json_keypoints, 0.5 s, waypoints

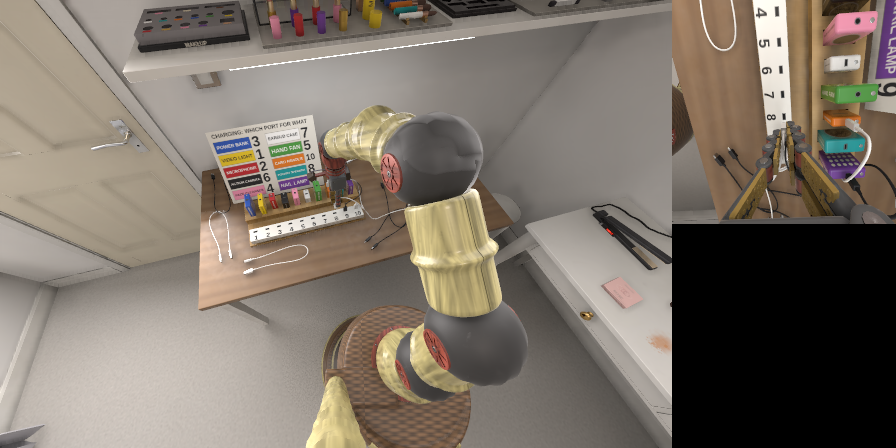R 566 191 115, 1 -4 -100, 97 26 0, 7. Base. Camera 44 194 826, 51 0 -86, 1 -100 0
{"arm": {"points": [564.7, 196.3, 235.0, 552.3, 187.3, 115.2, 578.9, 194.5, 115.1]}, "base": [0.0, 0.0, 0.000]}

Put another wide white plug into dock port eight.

{"arm": {"points": [563.3, 203.8, 208.2, 554.4, 196.4, 88.3, 573.7, 201.6, 88.2]}}
